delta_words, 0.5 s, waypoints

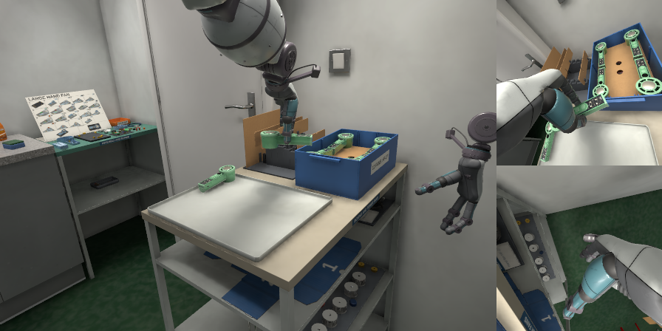R 505 448 810, -81 58 -11, 58 81 -9, 119, tips 21 -14 152, 30 130 154, 6 130 155. L 103 233 914, -3 100 -2, -20 -3 -98, 10, tips 21 -37 153, 23 -78 155, 9 -55 80. Base. Camera 1237, -2 33 94, 100 7 0

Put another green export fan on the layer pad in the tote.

R right 0t500500500i500500500m500500500 L right 75 up 1 away 23 tipaway 1 ccw 30 tipleft 1 close 10t503483496i502517495m500499499 B500500500
